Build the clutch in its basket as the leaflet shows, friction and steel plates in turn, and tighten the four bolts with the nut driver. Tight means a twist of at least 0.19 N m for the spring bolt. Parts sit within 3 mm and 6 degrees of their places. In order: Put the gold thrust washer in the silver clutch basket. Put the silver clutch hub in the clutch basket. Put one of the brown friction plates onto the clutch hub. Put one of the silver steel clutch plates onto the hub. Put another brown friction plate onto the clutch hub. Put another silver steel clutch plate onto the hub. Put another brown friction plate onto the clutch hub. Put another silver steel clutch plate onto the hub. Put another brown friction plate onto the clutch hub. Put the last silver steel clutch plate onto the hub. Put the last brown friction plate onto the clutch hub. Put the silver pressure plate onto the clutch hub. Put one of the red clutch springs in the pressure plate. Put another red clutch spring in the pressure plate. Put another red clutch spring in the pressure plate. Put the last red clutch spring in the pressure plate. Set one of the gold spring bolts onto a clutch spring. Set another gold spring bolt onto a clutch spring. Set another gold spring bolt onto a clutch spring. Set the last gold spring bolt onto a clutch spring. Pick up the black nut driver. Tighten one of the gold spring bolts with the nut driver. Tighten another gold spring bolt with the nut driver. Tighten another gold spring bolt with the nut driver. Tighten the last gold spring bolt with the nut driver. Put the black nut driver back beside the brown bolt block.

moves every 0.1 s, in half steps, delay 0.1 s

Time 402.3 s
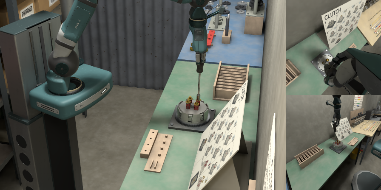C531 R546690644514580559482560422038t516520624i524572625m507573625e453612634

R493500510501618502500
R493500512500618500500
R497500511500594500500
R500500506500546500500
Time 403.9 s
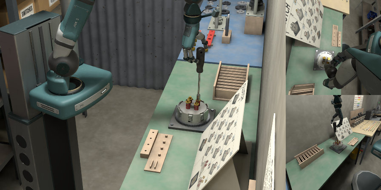C531 R546688645543580541442560445054t515513624i524581625m507582626e450611635

R512500492500380500500
R513500496501378498500
R512500499501378498500
R511498503500378500500
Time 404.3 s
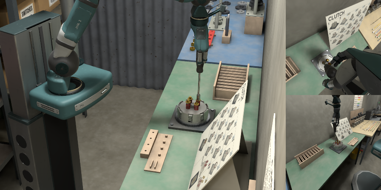C531 R547688644496580560505560420054t515512624i524581625m506582626e455613634

R512500505500378500500
R510500507500378500500
R507500510500380500500
R506500513499378498500
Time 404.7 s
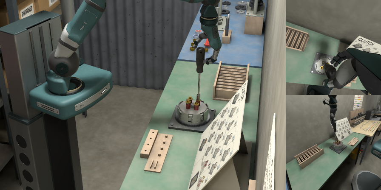C531 R547688645447580530569561460054t515512624i524581625m506582626e464618634

R502500514499378498500
R499500513500380500500
R497500511500380500500
R495500510500378500500
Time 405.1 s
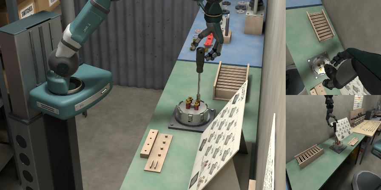C531 R547688645444580479575560528054t515512624i524581625m506582626e468621637

R491500511500378500500
R490500509500378500500
R487500506500378500500
R486498502501378502500
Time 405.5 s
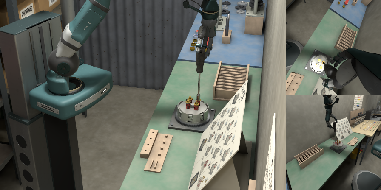C531 R547688646475580445534560572054t515512624i524581625m506582626e466620639

R485498500501378502500
R489500499500380500500
R488502495500380500500
R489504491500378500500
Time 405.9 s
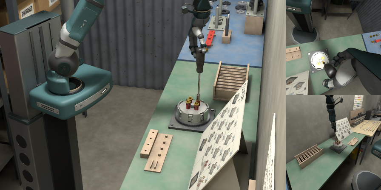C531 R546688646526580446466560572054t515512624i524581625m506582626e460616640

R491504490500378500500
R493504490501378502500
R495504491501404502500
R498502494500452500500
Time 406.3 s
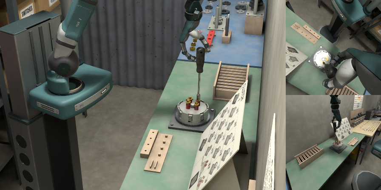C531 R545689645558580485423560520054t515512624i524581625m506582626e453612638

hold
hold
hold
Rt500505500i500495500m500494500
hold
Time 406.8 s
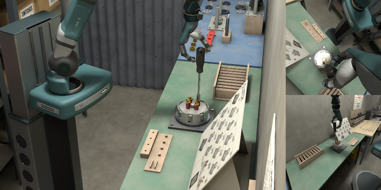C531 R545690645560580492421560511054t515512624i524581625m506581626e452611638

Rt500505500i500495500m500494500
Rt500504500i500495500m500494500
Rt500504500i500495500m500494500
Rt500504500i500495500m500494500
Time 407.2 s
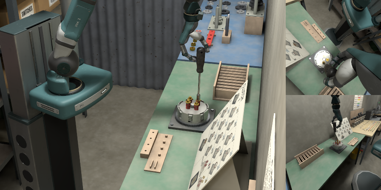C531 R545690645560580492421560511041t515518624i524574625m506573626e452611638

Rt500499500i500495500m500499499
Ri500495500
Rt500502500i500499500m500497499
Rt501516497i499495498m500492498
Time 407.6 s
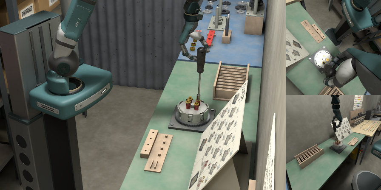C531 R545690645559580491421560511039t515516625i524570626m506572625e452611638

Rt502526494i499491497m500488496
Rt502525494i499490497m500487496
R502500501500522500500t502526493i499489497m500484495
R504500507499560498500t502528492i498487497m499482494
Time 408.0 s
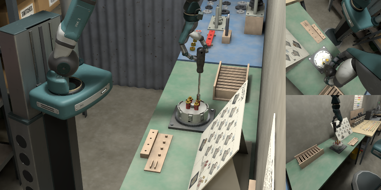C531 R545689645559580491421559512035t516521624i524569625m506572626e452612638

R507500510499590498500t503531491i498486496m499480493
R509502510499602496500
R510502505499582496500t509530491m499479492
R507502502501544496500t512531491
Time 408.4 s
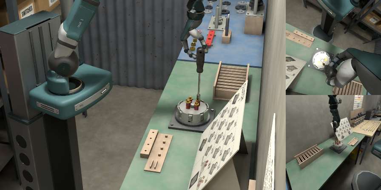C531 R545689646545581462437559550033t508521624i524567625m507573626e456614639

hold
Rt516531491
hold
Rt517531491m497478492
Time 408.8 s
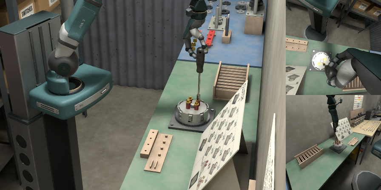C531 R545689646537581454446559560033t507522623i525566624m508573626e458615640

hold
Rt517531490
R506502498500514494500
R508502500500540494500
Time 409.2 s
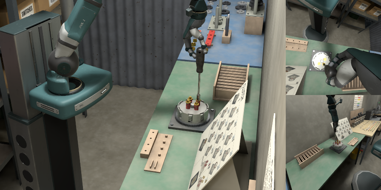C531 R545689646537581454446559560033t510521624i525567625m507573626e458615640

R511502501500562494500t516531490
R513502502500570492500
R513504501500562492500t521531490m498477491
R508504498500538492500t523530490i495485496m499482493
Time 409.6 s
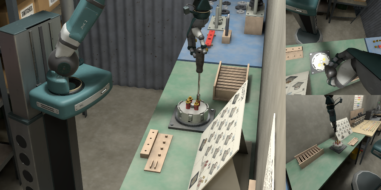C531 R545689646518580443470560574031t507523623i526568625m506571625e462617640

hold
hold
hold
R506502498t514519496i497491497m498489496
R506500498502508491500t503503500i499499500m500498500
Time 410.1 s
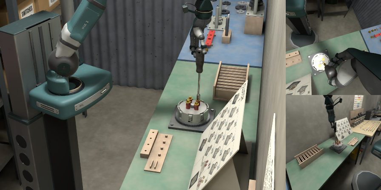C531 R545689646510580441480560577030t504524623i527567625m507571625e463618641

R503500497501518483500t500498500i500502500m500502500
R501502498505530474500t502496500i500504500m500504500
R501504498511552459500t505492501i500510500m499508500
R503506495520572446500t511490502i499513500m499512500
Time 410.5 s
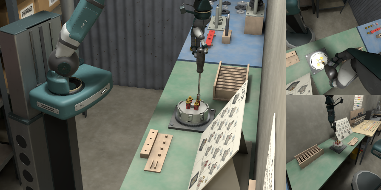C531 R546689646511580441498559580036t500520622i527570625m509573625e456614639

R500508494529582440500t512494501i497509500m498512500
R502510493538580437500t508498501i497503500m495513501
R498510492545576439500t505501501m498500501
R494508493547566445500m499496501
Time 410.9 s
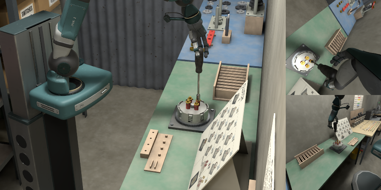C531 R546691646513586451556534575054t513513624i525580625m507584625e443608636

R495504495531540464500m500495500
R499502498513514486500
Rt501500500
R500502500500500500500m500499500
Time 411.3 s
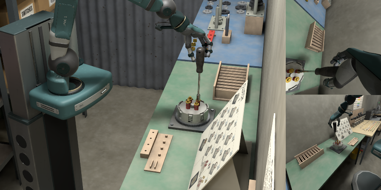C531 R546692646523591467582500557050t514514625i524579625m507580625e433606634

hold
hold
Rt500505500i500495500m500495500
hold
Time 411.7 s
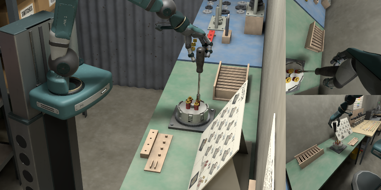C531 R546692646523591467582500557050t515514624i524579625m507579625e433606634

Ri500495500m500495500
Rt500504500i500496500m500495500
Rt500504500i500496500m500495500
Rt500504500i500496500m500495500
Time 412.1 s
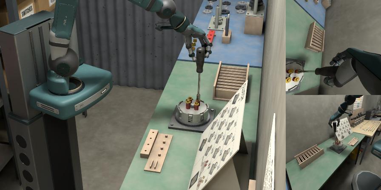C531 R546692646523591467582500557039t515519625i524574625m507573625e433606634

Rt500504500i500496500m500495500
Rt500505500i500496500m500495500
Rt500502500i500496500m500498500
Rt500500499i500496501m500500499
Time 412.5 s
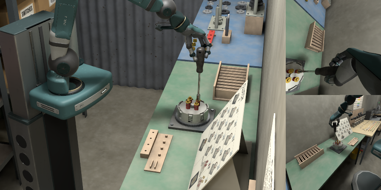C531 R546692646523591467582500557030t515523625i524568625m507568626e433606634

Ri500496500
Rt500502500i499500500m500499500
Rt501514497i499496498m500494498
Rt502524494i498491497m499489497
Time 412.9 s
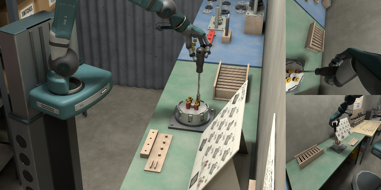C531 R546692646523591467582500557029t515522624i524565626m507568625e433606634

R500498500t502524493i499489497m499489496
R500496500m499488496
R500492500t502523493i499488497
R500488500t502524492m500488495
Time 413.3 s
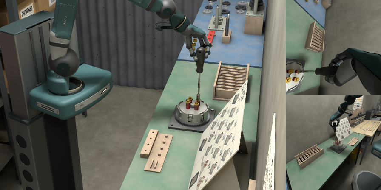C531 R546692646523591467582500557025t516526624i524565625m506567625e433606634

R499482498t502527491i498487496m500486495
R495478495t502530489i497486495m500485494
R485478492t502531488i497485494m499484493
R468488484500502500500t502531489
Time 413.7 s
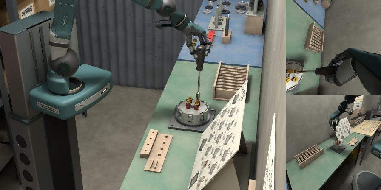C531 R545689645523591467582500557024t516526624i524565625m507567625e430605634

R456494477500504500500t501524493i498488496m499488495
R454498476500506500500t501524492
R461498480t502528490i498486495m500486494
R478500488t502531489i498485495m500485494
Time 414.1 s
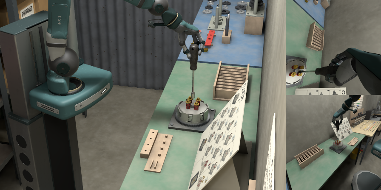C531 R538688642523591466583500555025t516526624i524565625m506566625e423604633

R492500494
Rt502530489
Rm499485493
hold
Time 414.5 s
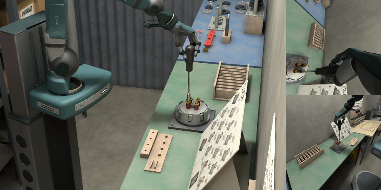C531 R535688640522591466584500555024t516526624i524565625m507566625e420604633

hold
hold
R497500503
R495502505
